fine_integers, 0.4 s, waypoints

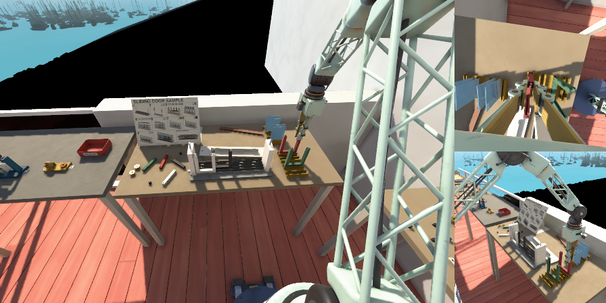R 824 -262 159, 0 0 -100, -100 0 0, 15. Base. Camera 62 205 783, 72 -5 -69, -7 -100 0
82362,-26229,15919,22214,-22173,24,1548,0,0,0

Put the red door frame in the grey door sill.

82362,-26228,16917,22313,-22083,-5,49,0,0,0
